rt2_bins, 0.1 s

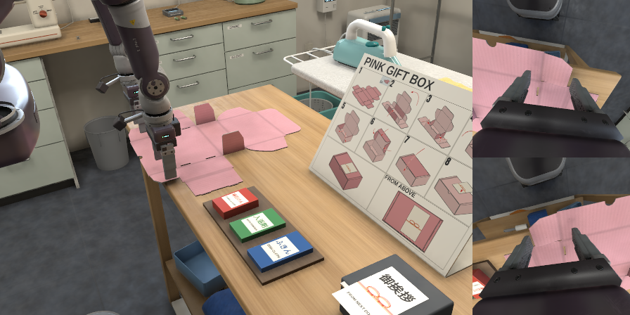R 396 -43 37, 1 10 -100, 9 99 10, 79. L 421 216 39, -1 -10 -100, 9 99 -10, 78. Base. Camera 122 -992 596, 39 78 -50, 87 -48 -7

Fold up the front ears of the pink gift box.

0 129 129 124 133 127 128 42 128 127 125 124 129 128 44 128 128 128
